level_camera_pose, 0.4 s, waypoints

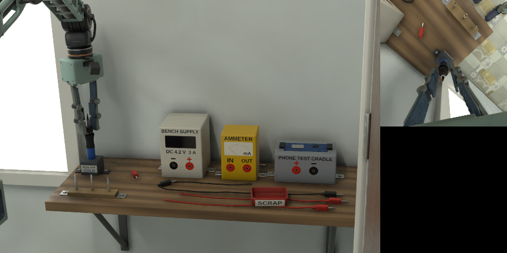R -290 526 1575, 1 100 1, -67 1 -74, 30. Base. Camera 664, -1 33 95, 100 4 0
R428631644501600501433501426030 B500500500

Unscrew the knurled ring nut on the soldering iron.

R428631644501600501400501502030
